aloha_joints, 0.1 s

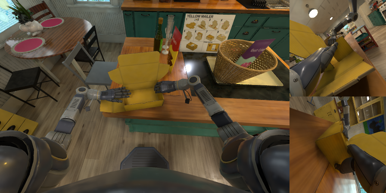R joints 49 43 -72 71 98 -65 -112, 531 -105 28, 43 36 -83, -26 93 27, 11, tips 12 39 124, 20 66 123, 4 65 124, -12 66 121, -28 69 109. L joints 55 38 -66 55 110 -87 -104, 464 167 1, 4 -60 -80, -6 80 -60, 25, tips 56 -104 74, 21 -136 105, 4 -151 106, -18 -145 97, -39 -129 77. Torso joints 638. Base. Head 0 57. Camera 102 1 626, 54 0 -84, 0 -100 0
[0.966, 0.668, -1.152, 0.957, 1.916, -1.514, -1.814, 0.26, 0.056, -0.104, 0.074, 0.021, -0.136, 0.105, 0.004, -0.151, 0.106, -0.018, -0.145, 0.097, -0.039, -0.129, 0.077, 0.861, 0.746, -1.259, 1.238, 1.715, -1.134, -1.960, 0.12, 0.012, 0.039, 0.124, 0.020, 0.066, 0.123, 0.004, 0.065, 0.124, -0.012, 0.066, 0.121, -0.028, 0.069, 0.109, 0.638, 0.000, 0.000, 0.000, -0.004, 0.997]

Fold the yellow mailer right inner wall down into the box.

[0.951, 0.671, -1.157, 0.935, 1.909, -1.509, -1.806, 0.25, 0.055, -0.104, 0.074, 0.021, -0.135, 0.106, 0.004, -0.151, 0.105, -0.018, -0.145, 0.097, -0.042, -0.126, 0.081, 0.818, 0.769, -1.229, 1.156, 1.786, -1.203, -2.001, 0.00, 0.019, 0.062, 0.114, 0.020, 0.065, 0.123, 0.004, 0.065, 0.123, -0.012, 0.065, 0.121, -0.028, 0.070, 0.109, 0.637, 0.000, 0.000, 0.000, -0.003, 0.995]
